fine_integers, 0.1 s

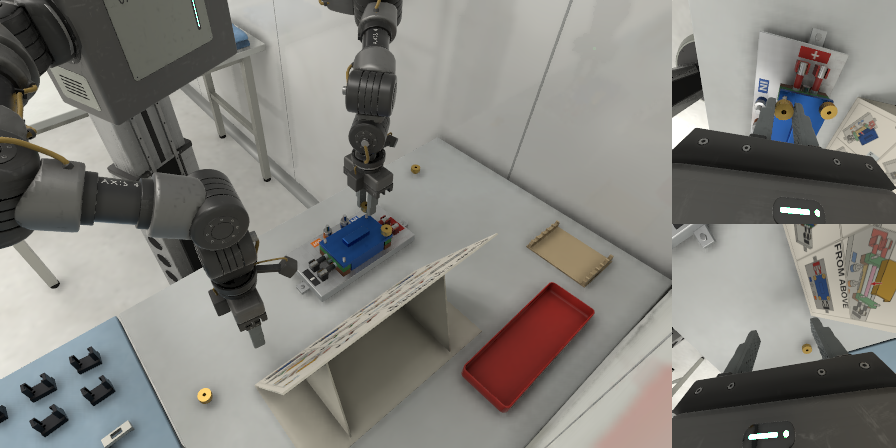R 521 -301 122, 0 0 -100, 87 -49 0, 71. L 543 81 101, 0 0 -100, 94 -34 0, 24. Base. Camera 873 -543 797, -38 57 -73, 85 53 -2
52108,-30085,12227,27141,15809,14,7074,54335,8140,10066,-25732,-17971,16,2392,0,0,0

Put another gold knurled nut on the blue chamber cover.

52085,-30032,12246,27139,15806,8,7074,54355,8132,9848,-25731,-17970,18,0,1,0,-1
